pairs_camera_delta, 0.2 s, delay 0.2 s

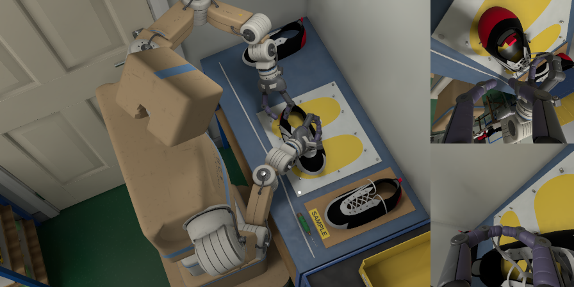R 342 -65 1716, 64 -50 58, 25 85 47, 0, tips 0 -7 130, 0 6 131. L 211 -91 1709, 29 82 50, 86 1 -51, 20, tips 0 19 146, 0 -18 146. Base. Camera 1660, -12 -41 -90

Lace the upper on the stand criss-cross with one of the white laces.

R: position x=+6 y=+7 z=-3 rotation rx=-3.6 ry=+0.0 rz=-0.5 thumb thumb_x=+0 thumb_y=+5 thumb_z=-3 index index_x=+0 index_y=-8 index_z=-5 | L: grip=+1 thumb thumb_x=+0 thumb_y=+0 thumb_z=+0 index index_x=+0 index_y=+0 index_z=+0 | base forward=+0 left=+0 turn_left=+0.0
